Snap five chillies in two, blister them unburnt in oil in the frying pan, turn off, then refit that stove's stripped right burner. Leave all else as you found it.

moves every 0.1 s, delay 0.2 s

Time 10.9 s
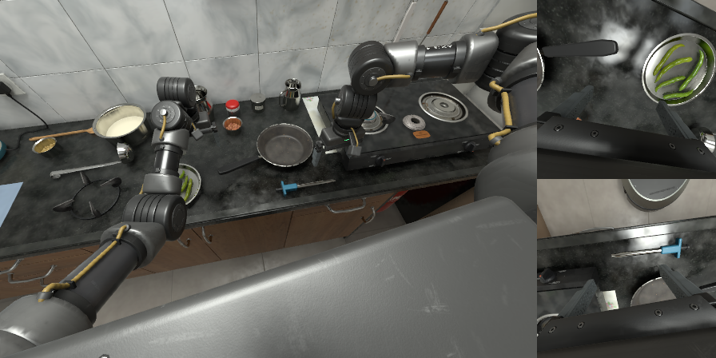C558 R549634353500600500404500471110e604546341 L441638368500600500404500471110e438607294 E483558

hold
B503500495
B509500482
B518499464
R502501502 L502501502 B526499448
R503502502 L503501503 B532498438
B535498432
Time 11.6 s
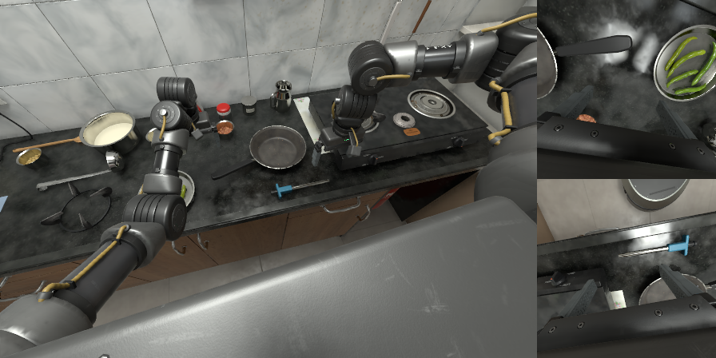C557 R549634354500600500404500471110e605546342 L441638368500600500404500471110e438607295 E483558

L501500501 B535498433
B531498440
B526499449
B517499466
L499499498 B509500484
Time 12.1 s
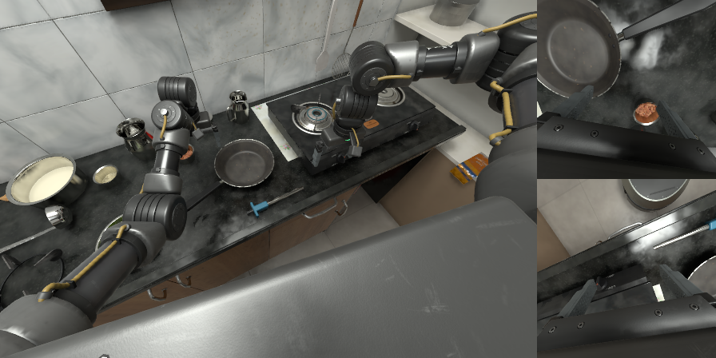C558 R550634353500600500404500471110e605546340 L441638368500600500404500471110e438607293 E483558

R498498498
R497498498 L497499497
hold
hold
hold
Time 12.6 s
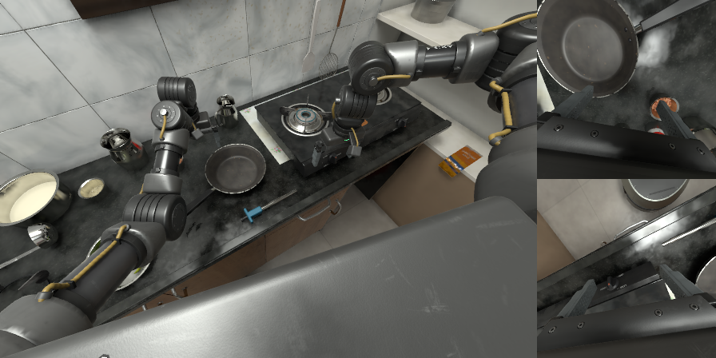C558 R549634354500600500404500471110e605546341 L441638368500600500404500471110e438607294 E483558

hold
hold
hold
hold
L496499502501500502500
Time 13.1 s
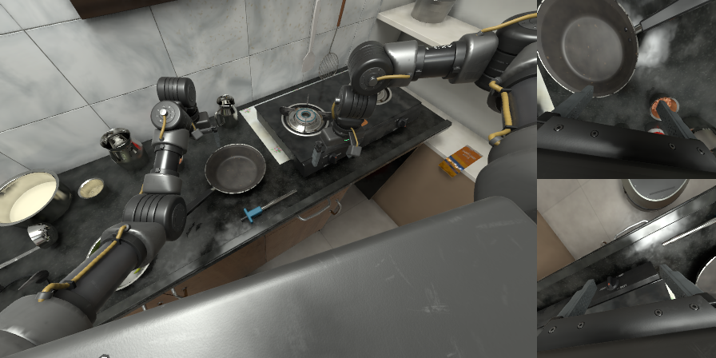C558 R549634353500600500404500471110e604546341 L441638368500600500404500471110e438607294 E483558

L489496505504500506500
L481492508507501510500
L473488510511502514500
L468484513514503518500
L466480514517504521500e468504494
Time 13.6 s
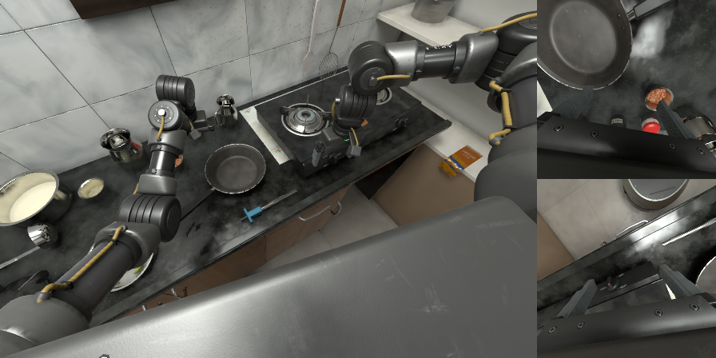C558 R549634353500600500404500471110e604546341 L434635371487599509405490472110e432608293 E483558

L469479512518507523500e465503492
L472479509519511525500e458503489
L478482505519515525500e451501486
L483485501519518523500e446497485
L487487498518521519500e442490483
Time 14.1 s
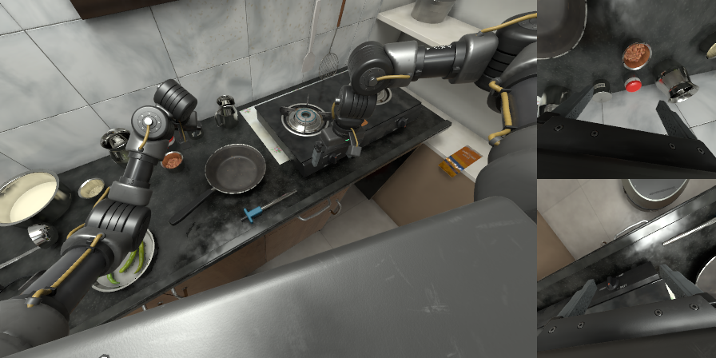C558 R549634353500600500404500471110e604546341 L419625376454578543411460478110e412609289 E483558

L489489495514523514500e439482483
L489493490510524510500e437475480
L488502480505524506500e438470477
L485513468499523504500e441468472
L482523455492521502500e444466469
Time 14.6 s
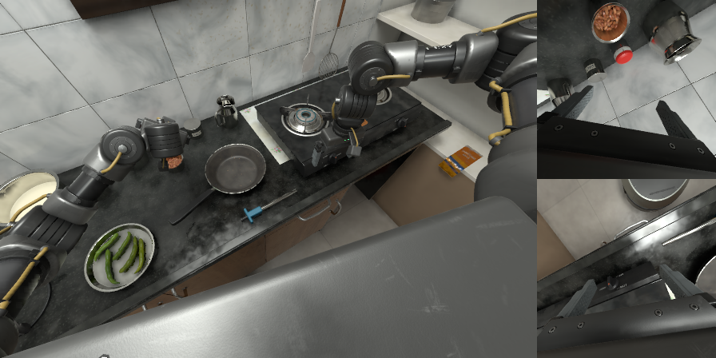C558 R549634353500600500404500471110e604546341 L414622371462554575418442500110e382599279 E483558

L478532442487517500500e449465465
L473537431483513499500e454465462
L470538423480510498500e460466460
L469535418478506497500e466468461
L470531415477503496500e473471461
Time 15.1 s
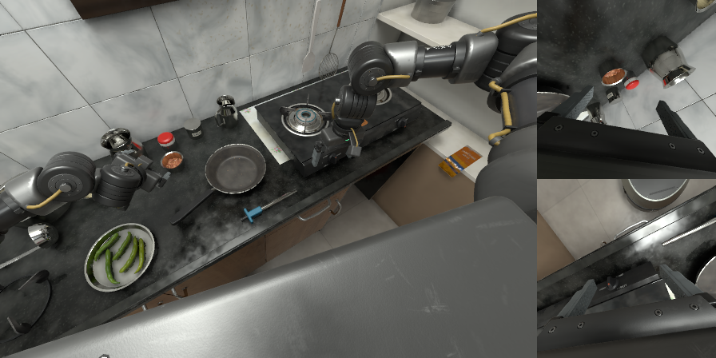C558 R549634353500600500404500471110e604546341 L402638341483570569424446535110e356582261 E483558

L473525417478500496500e479474464
L477519423479498496500e483477468
L481514431482497497500e487480472
L486510443485497497500e492485477
L491506458489497498500e494490484
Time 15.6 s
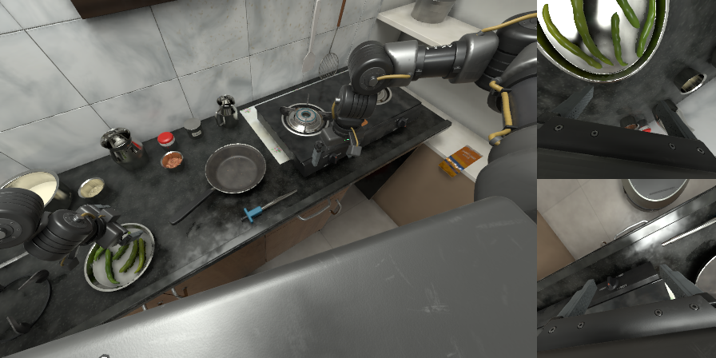C558 R549634353500600500404500471110e604546341 L389650300488591540421467552110e345570242 E483558

L495503473492498499500
L498501487
hold
hold
hold
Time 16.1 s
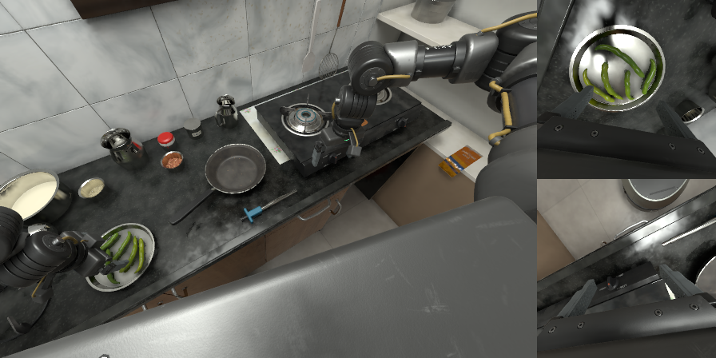C558 R549634353500600500404500471110e604546341 L386652286489595528419475553110e343567237 E483558

hold
R495500502501493501500 L507504493491494495460
R491499504501485503500e496491502 L513508486482488490460e505492528
R487499506501479504500e495490502 L515511485480487490460e505487532
R485499508501476505500e496494502 L512510487483489492460e505489525
R484499507502474505500 L507507491489493495460
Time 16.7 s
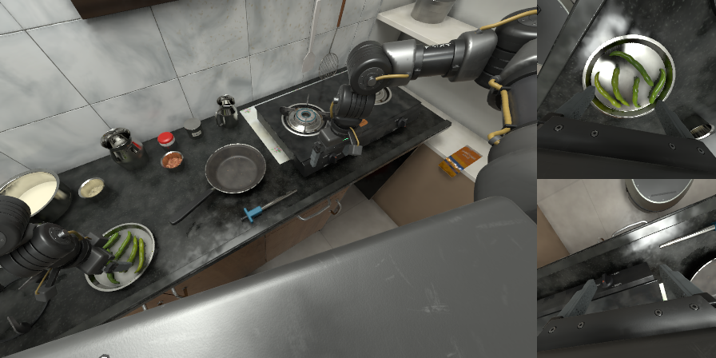C558 R546634355497600501411497454110e603543342 L390654283496599510411492545090e345564246 E483558

R484498506502474505500 L503502496496497498460
R483498505502474506500 L501500499499500500462
R483499506502474505500
R484500507502474505500
R485500507501475505500
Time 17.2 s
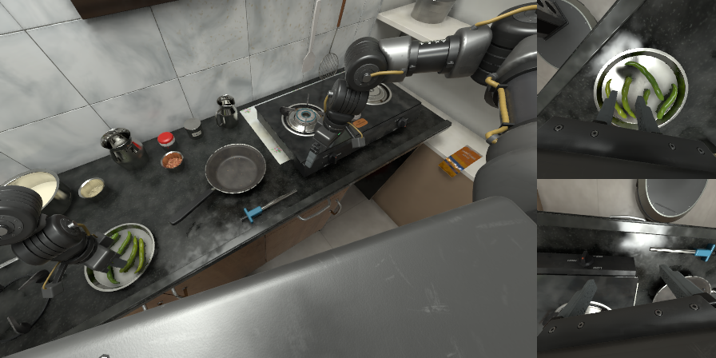C558 R538633358487599500441493419110e601544343 L392656280500600500409500541024e346564250 E483558

R484499506501474506500e494498503
R484498506502474505500
R484498506502474505500
R484499505502474505500
R484499506502474506500 L500500500
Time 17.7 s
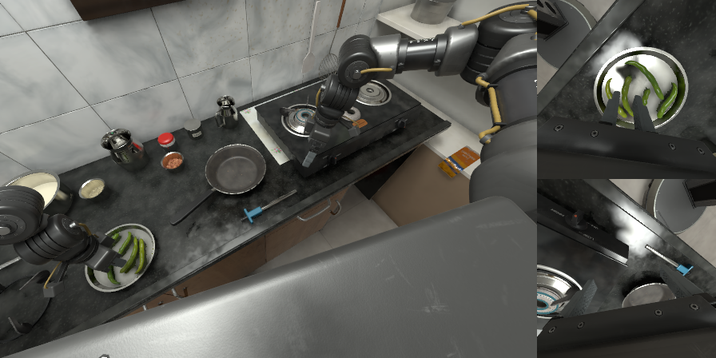C558 R530634361480598495483491402110e597544345 L392657280500600500409500541024e346564250 E483558

R485499506502474506500
R485499505502474505500
R484498505503474505495e484495505
R484498506504475506500e485496504
R484498506505476507487e488497503
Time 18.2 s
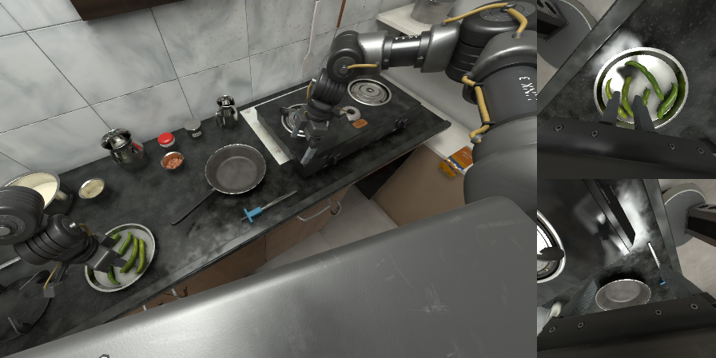C558 R521633364475596488530496405110e590543347 L392656280500600500409500541024e346564249 E483558

R484498507506476508500
R485499507508476508492
R485499507508477509500
R484498506509477509491
R484499506508477509500
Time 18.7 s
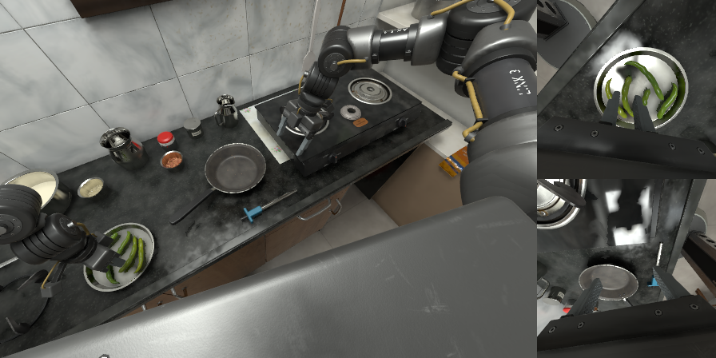C558 R513631368467594486566512426089e586542348 L392655280500600500409500541024e346563249 E483558

R483498507508476509492
R484499507508477509500
R484498506509477509492
R484498506509477509500
R485498506508476509492e487498503
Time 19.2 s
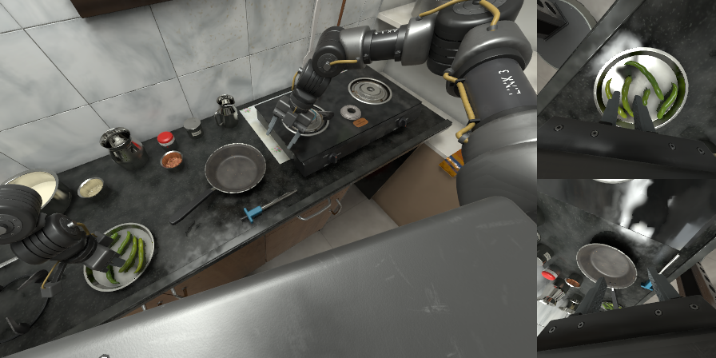C558 R505631371459590484586532461064e582543349 L392655280500600500409500541024e346563249 E483558

R485499506508476509500e485498503
R484498506509477509492e487499503
R484499506509477509500e485499503
R485498506508477509492
R485498506508477509500
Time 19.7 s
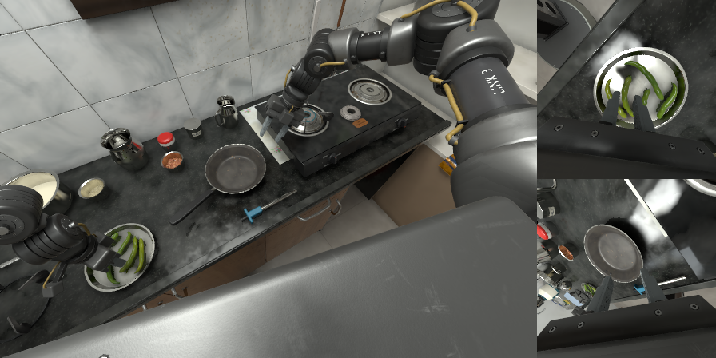C558 R497631374453586479587549505048e575543351 L392656280500600500409500541024e346564249 E483558

R486498505508478509496
R488499504506482507500
R492499503505487505500
R496500502503493503500
hold
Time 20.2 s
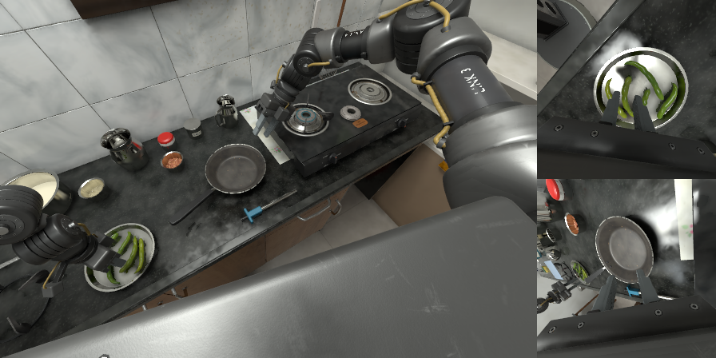C558 R491630377451582472572557539036e566543352 L392656280500600500409500541024e346564249 E483558

R500500500
hold
hold
L500510500
L501520500500501500500
L502524500
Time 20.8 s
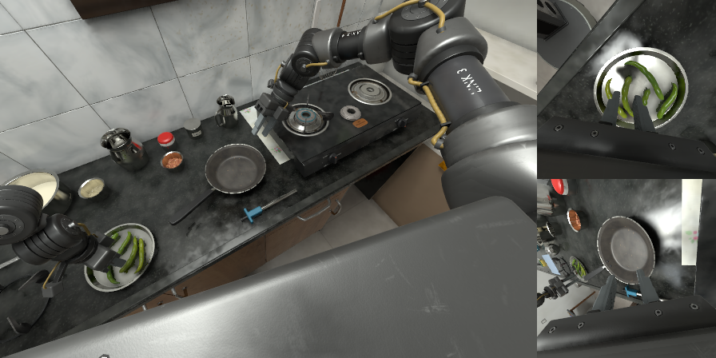C558 R490630377450582471571557541036e565543352 L392657280500600500409500541024e346565249 E483558

L501521500501501500500
L500517500
L500514499
L500509499
hold
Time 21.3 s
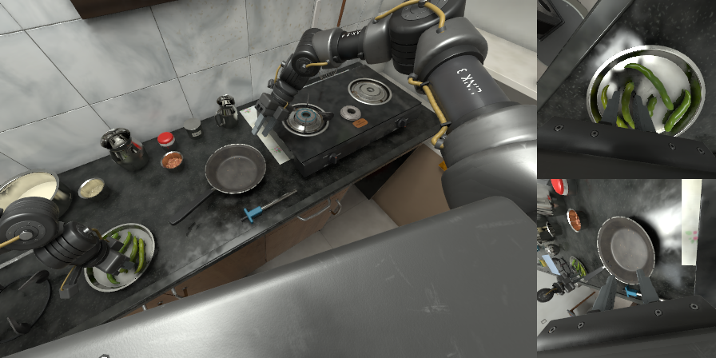C558 R490630377450582472571557541036e566543352 L393668280500600500409500542024e348571249 E483558

hold
L500500500500500500497
hold
hold
L500499500500500500497
hold
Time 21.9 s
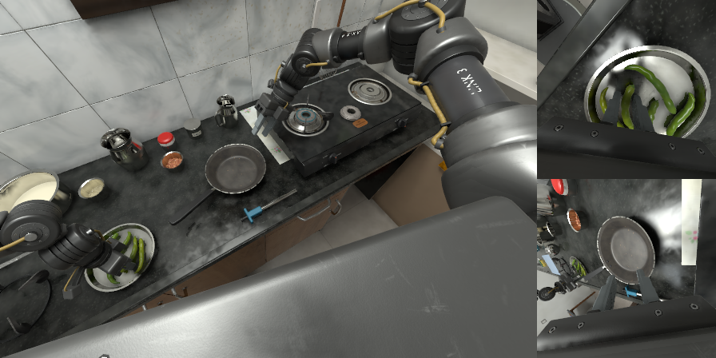C558 R490630377450582472571557541036e565543352 L393669280500600500409500542021e348571249 E483558

L500500500500500500497
L500500500
L500500500500500500497
hold
L500500500500500500497
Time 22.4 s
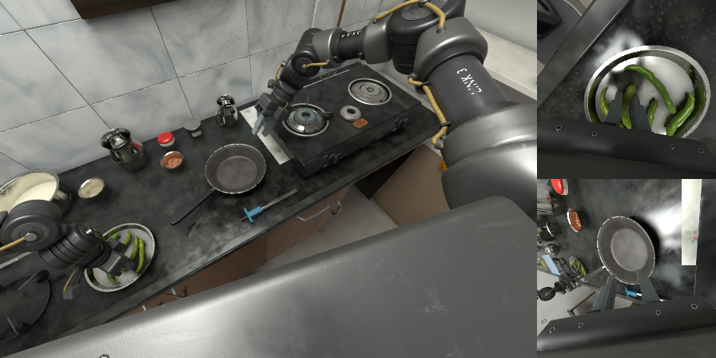C558 R490630377450582471571557541036e565543352 L393669280500600500409500542015e348571249 E483558

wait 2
R489503496496500506500 L501483501500501500500
R478505492493500512500 L503466503500501499497
R475507490492500514500 L505455507501503499500e496473505
R479505492493500512500 L508454510502505498500e497466508
R487503495495500508500 L514459517503508497500e500469513
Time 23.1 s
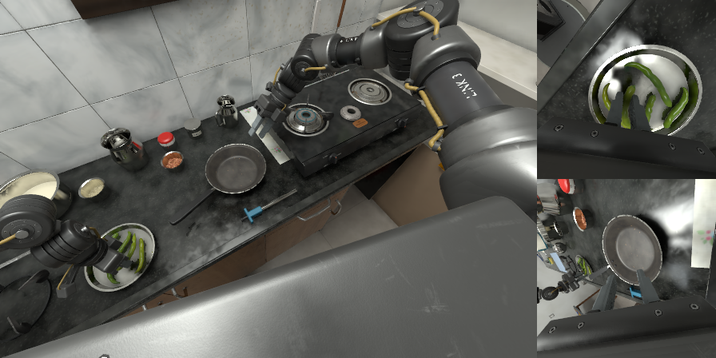C558 R485631375442574467564567537036e565550352 L393660281501600501410501543014e347565250 E483558

L520468525505512495500e503479514
L527481533507517493500e506493516
L532490540509521492500e509501519
L536496546511523491500e511510520
L538498548511524491500
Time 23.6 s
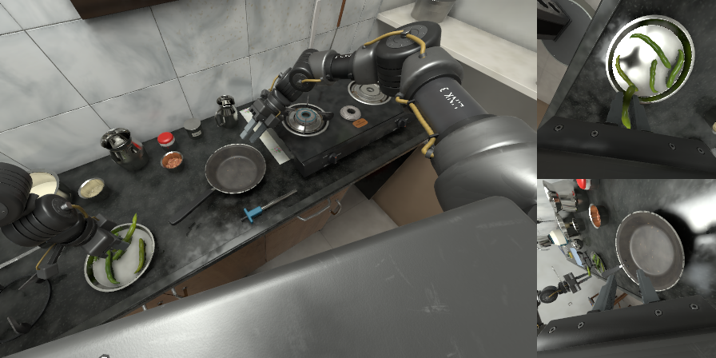C558 R480632373436567463558575533036e565555352 L403643293510599508421503561014e348556258 E483558

L539499548512524491500
L538499548513524491500
L538499548514523492500
L538498548515522493500
L538499548516520494500e518512523
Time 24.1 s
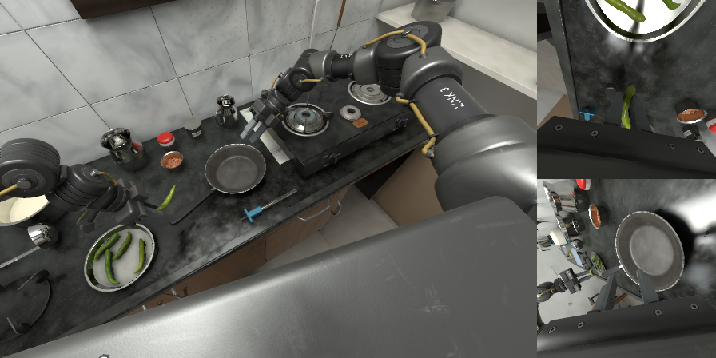C558 R480632373436567463558574533036e565555352 L422643317531593519453497588014e355563269 E483558

L538499548517519495500e520511524
L538499548517519495500e522513524
L538499547517519495500e523513523
L537501547516517495500
L535506545513514496500
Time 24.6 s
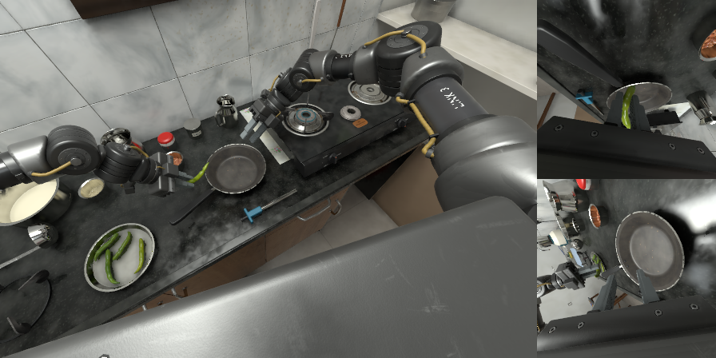C558 R480632373436567463558574533036e565555352 L442642342548582529485474596014e366569281 E483558

L533514543509509497500
L531521540505505499500
L524522531
L517517522501500500500
L508510511
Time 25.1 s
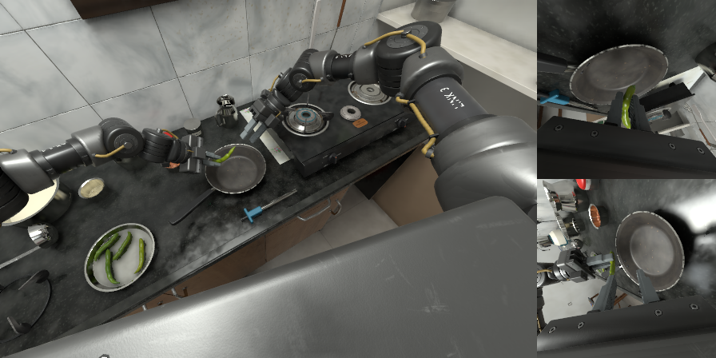C558 R480632373436567463558574533036e565555352 L459648363558575532502459591014e384576295 E483558

hold
hold
hold
hold
R494508493500504502500 L500500500500500500496
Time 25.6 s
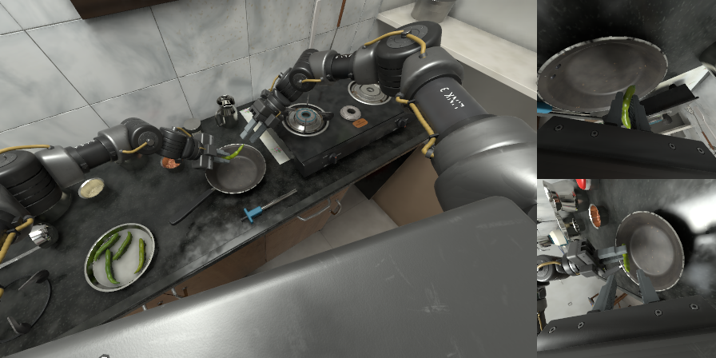C558 R480632373436567463558574533036e565555352 L462651368558574533501459591014e388578296 E483558

R487516487501507503496 L500500500
R483520485500507503500
R482517489500504502500
R482516491500502501496 L500500500
R484514493500500500496
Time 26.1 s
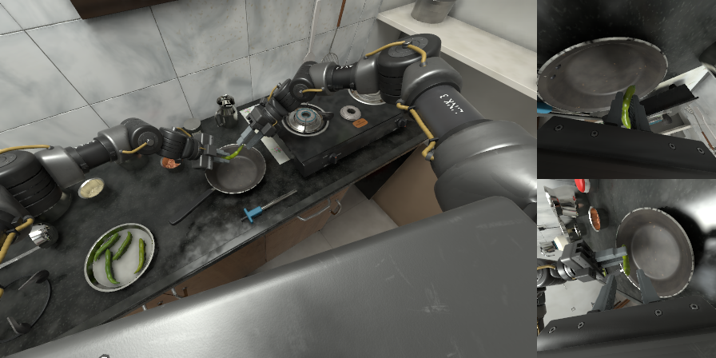C558 R475638369431564468558576529032e566562351 L462651368558574533501459591014e387578296 E483558

R490508495500500500496
R497503498
hold
R501500500500500500496
hold
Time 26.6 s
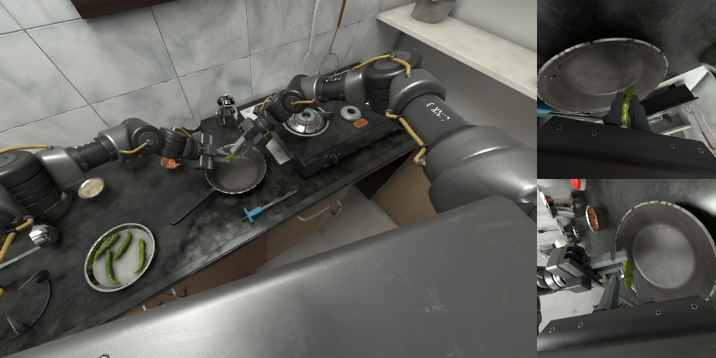C558 R470643366430564468558577529026e563565351 L462651368558574533501459591013e388578296 E483558

R500500500500500500496
hold
R500499500501500500496
hold
R500499500500500500496
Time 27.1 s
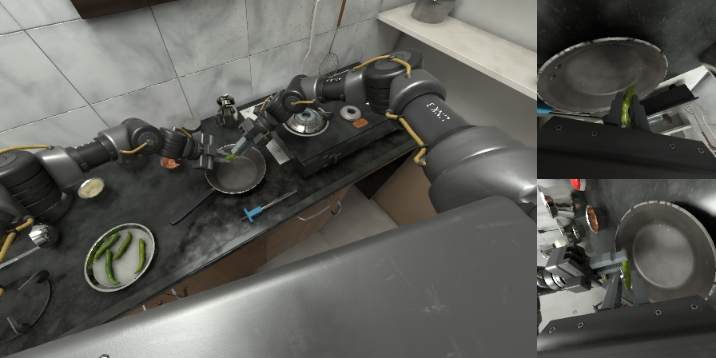C558 R470643366430564468558577529014e563565351 L462651368558574533501459591014e388578296 E483558

hold
R499500500500500500497
hold
R500500500500500500497 L500500500500500501500
R500502501501500498500 L499501500499500503500
R500504502502500495500 L497501501497500506500
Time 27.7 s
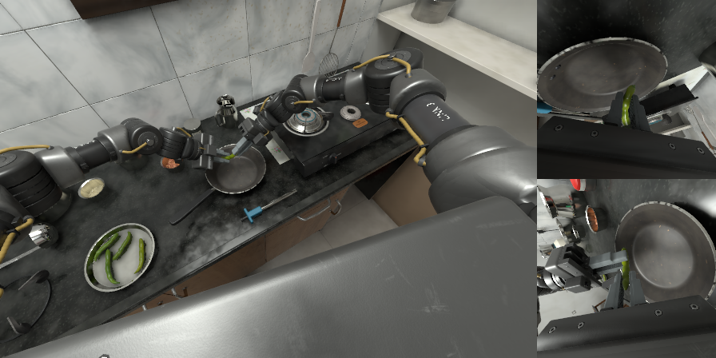C558 R470643366430565469558576529011e563565351 L462651368558574533501459591013e388578296 E483558

R499506503504500493500 L496501502496499508500
R499507504504500492500 L495501502496499509500
R499508504504501491500 L494501502496500509500
R500509504504501491500 L494499501496500508500
R501508503504500492500 L495498501496500507500
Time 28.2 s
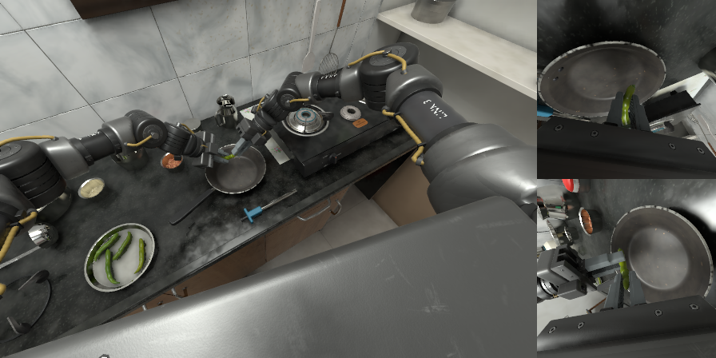C558 R469645368437572472564570532011e558562351 L460652368549582529505464593014e393573301 E483558

R501508503503500493500 L496498501497500506500
R500507503503501493500 L497498502497500505500
R499507503503501494500 L497498502498499505500
R499506502502500495500 L497498502498499504500
R499505501502500496500 L497498502498500504500
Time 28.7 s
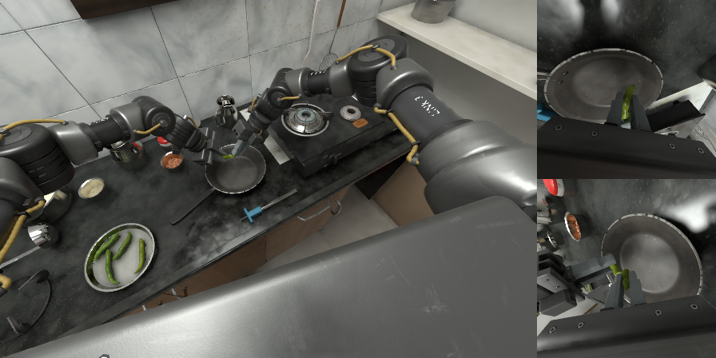C558 R469648370445580477572559535011e552560351 L458652369538589524509471595013e398569305 E483558

R498505501502500496500 L497498502498500504500
R499506502502500495500 L497498502499500504500
R498507503502500495500 L497498502498499504500
R497507504502500495500 L496497503498500505500
R498508504502500495500 L496495504498500505500
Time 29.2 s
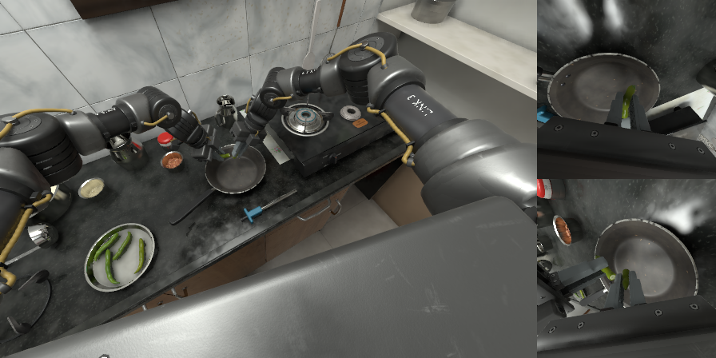C558 R469651371452585480577552537011e546559351 L456651370531593521511475596013e403566307 E483558

R498509504502500495500 L495494504498500505500
R497510505502500496500 L495493505498499504500
R497511506502500496500 L495491506498499504500
R497510506 L496489506
R497508505501500499500 L497490506
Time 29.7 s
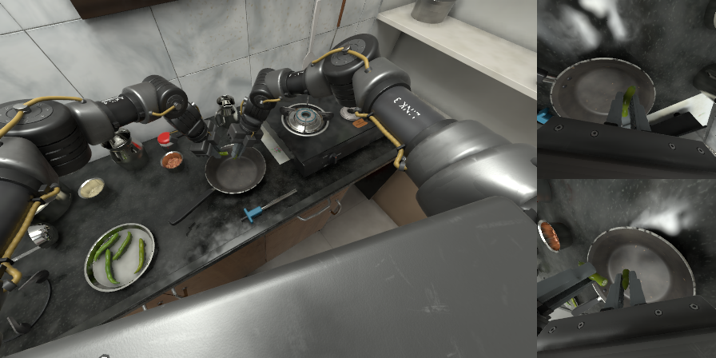C558 R467655373459589482581545539011e538560349 L453649372523596517513479597014e409561310 E483558

L498493504500500501500
hold
R500500501
hold
R500500500
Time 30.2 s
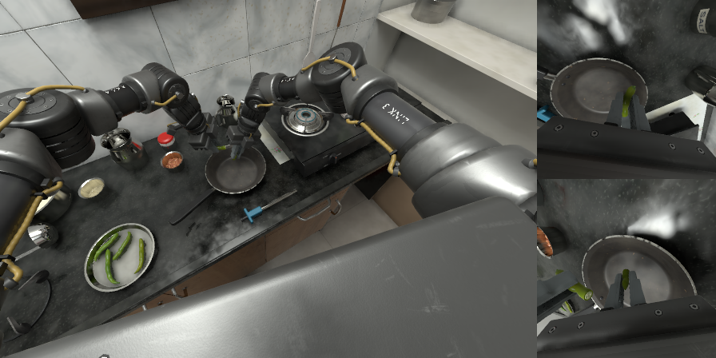C558 R466658375461590483581543540011e535562348 L452645374521596516513481597013e411559311 E483558

R501501498 L500507498
R502503496 L501519493e498509499
R502506493 L501530489
R502507492 L502534487
R502506493 L501533487
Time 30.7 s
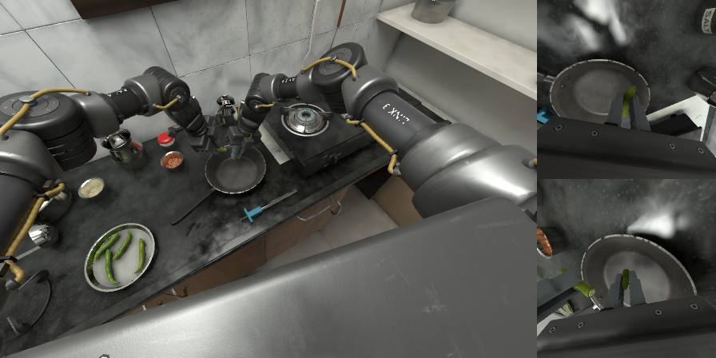C558 R467659374461590484581543540011e536563349 L452650372520597516513481597013e411562310 E483558

R501505494 L501529489
R501503496500500500512 L501520492500500500510
L501509496
hold
hold
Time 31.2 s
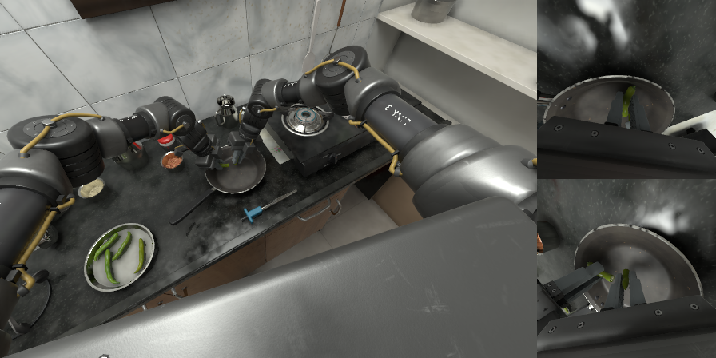C558 R468662371461590484581543540019e538564349 L453664367521596516513481597023e410570308 E483558

hold
hold
R503489501 L499485498
R507478502 L497470496500501500500
R510470504 L494458493500503501500
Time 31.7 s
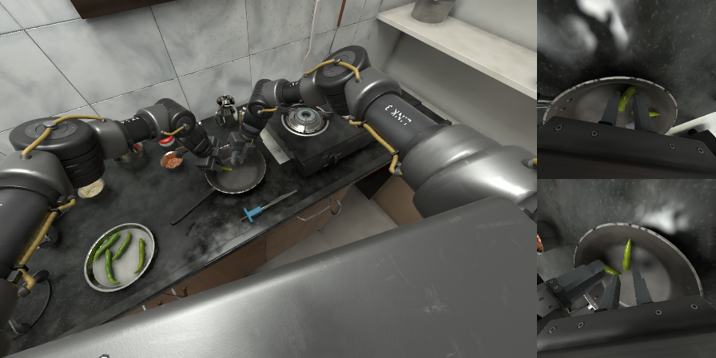C558 R468661371461590484581543540023e539563349 L453664367521597516513481597023e409569308 E483558

R511470504e513473505 L492458488500505502500
R514472507e515476504 L486464481500509503500
R516476509e515480503 L480476473499512504500
R521481513 L473487465499516505500
R522484515 L469495459500519506500e466484485
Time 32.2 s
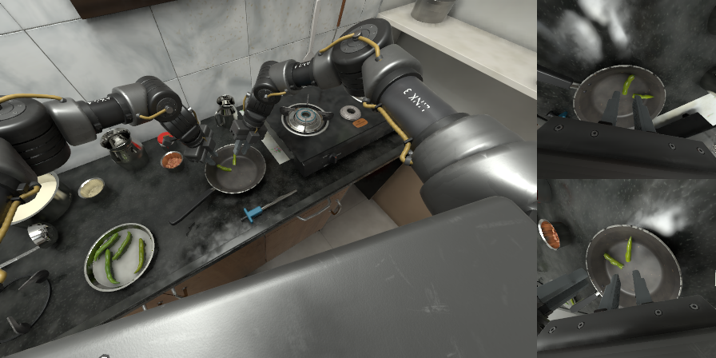C558 R473648374461590484581543540023e546551352 L448645361519597515523481596023e396556306 E483558

R522487514 L466500455500521506500
R518490511 L466500454499522506500
R511494506 L467500455499522506500
L467500455499521506500
R501500500 L466500455498521506500
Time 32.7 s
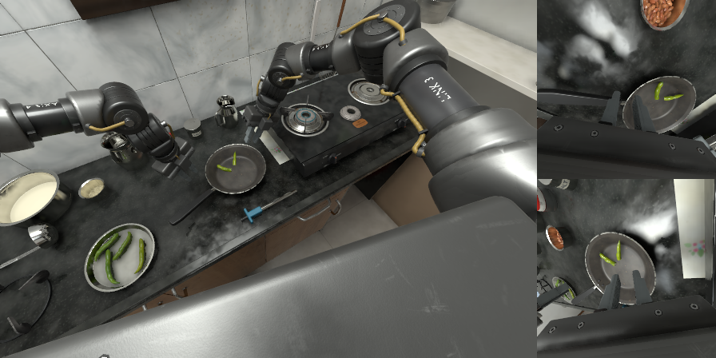C558 R483641380460590484581543540023e553547352 L433643340513599509555485582023e379550296 E483558

L466500455497521506500
L467500455498521505500e475489476
L467502455498521505500
L468506457498519505500
L470511460497516504500
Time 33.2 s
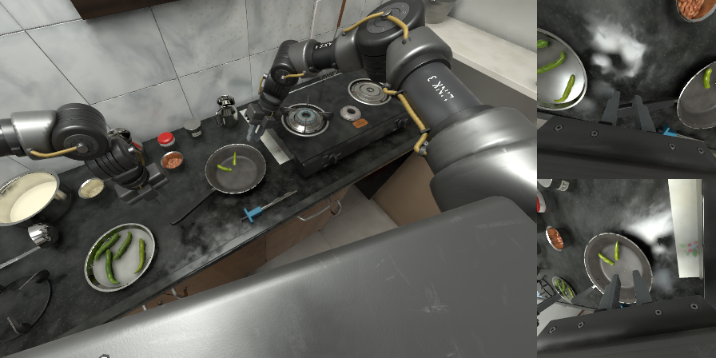C558 R484640381461590484581543540023e553547352 L416643317505600504583494556023e365545284 E483558

L472521463498512503500
L475528467499508502500
L481527474499505501500
L488519483
L494510491
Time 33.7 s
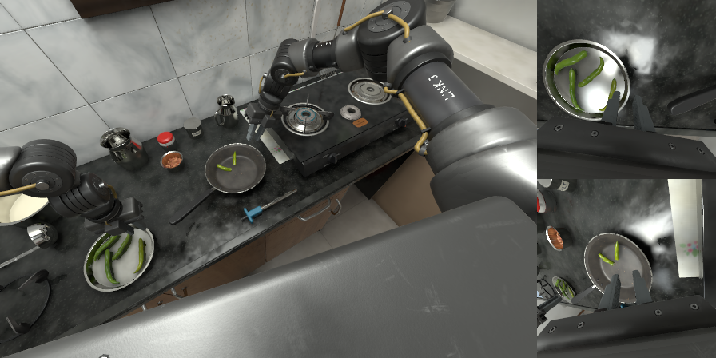C558 R484640381461590484581543540023e553546352 L401652298500600500593500536023e356552272 E483558

hold
hold
hold
hold
L499510500
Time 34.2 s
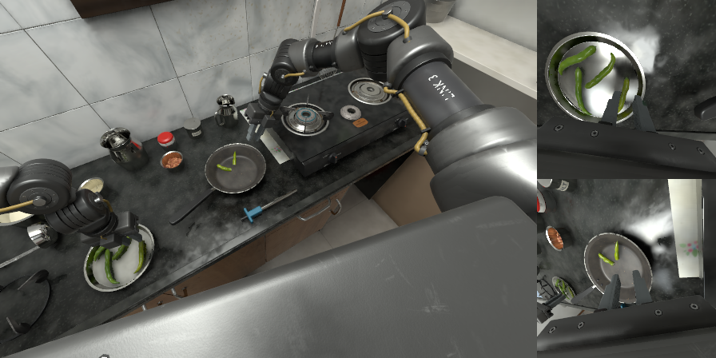C558 R484640381461590484581543540023e553546352 L399656295500600500594500535023e354554269 E483558

L499519500500501500500
L499524499
L499521500e504512503
L499518499
L499514499
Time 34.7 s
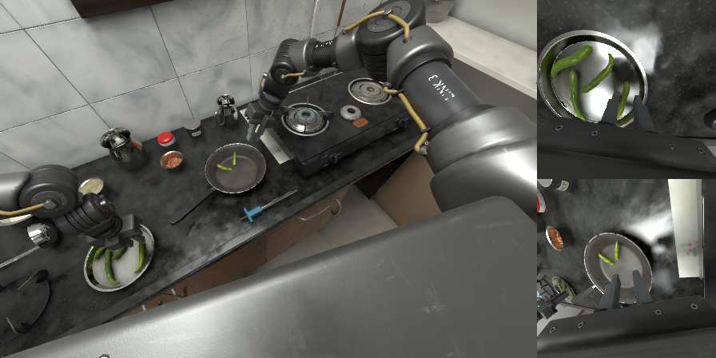C558 R484640381461590484581543540023e553546352 L399663295500600500594500534023e355559270 E483558

L499509499
hold
hold
L500499500500500500497
hold
